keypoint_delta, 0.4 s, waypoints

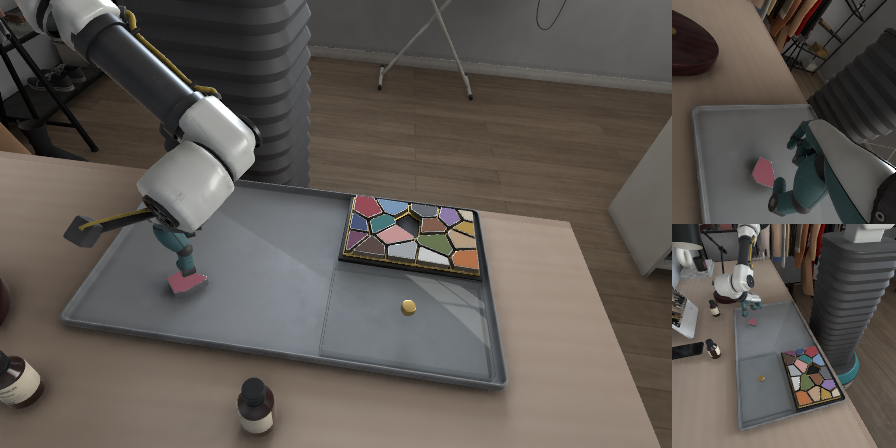R -212 470 402, 0 100 0, -56 0 83, 28, tips 16 17 107, 16 77 108, 6 44 74, -10 40 66, -21 39 59. Base. Camera 544, 4 70 72, 100 -5 0

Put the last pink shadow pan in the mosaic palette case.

R504500500501501496496501504t500500500i500500500m500500500r500500500l500500500 B499499502
